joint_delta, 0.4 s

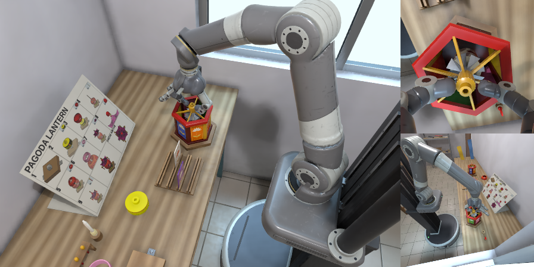R joints 22 16 3 109 -18 64 -26, 525 -162 155, 0 0 -100, 99 -17 0, 29, tips 0 -28 158, 30 119 162, 0 25 160, -30 123 158. Torso joints 680. Base. Camera 190 511 970, 25 -55 -79, -92 -38 -2

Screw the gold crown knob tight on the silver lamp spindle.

R582503597502467501065499t500501499i500506494m500500500r500500500
